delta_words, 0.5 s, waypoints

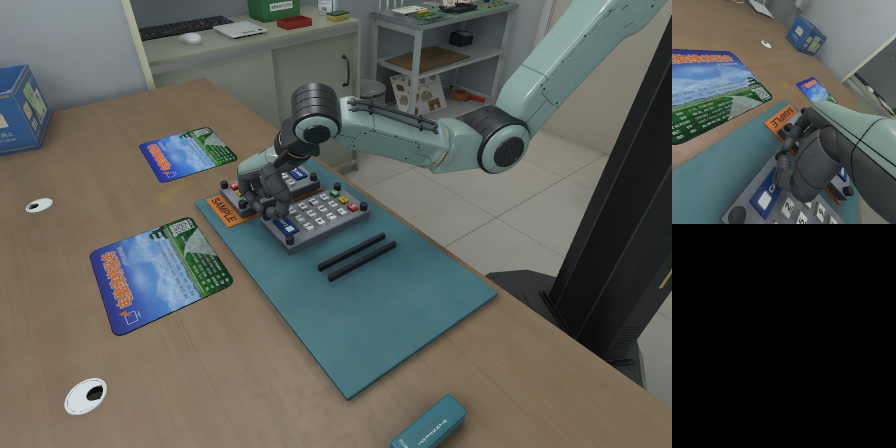R -146 482 644, -1 100 -1, -78 0 63, 1, tips 21 41 129, 24 69 131, 8 54 75, -14 52 67. Base. Camera 522, -2 62 78, 100 2 0

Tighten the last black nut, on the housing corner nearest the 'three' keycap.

R right 1 down 1 near 2 cw 40 close 1t502507497i501493497m500500500r500500500 B500500500
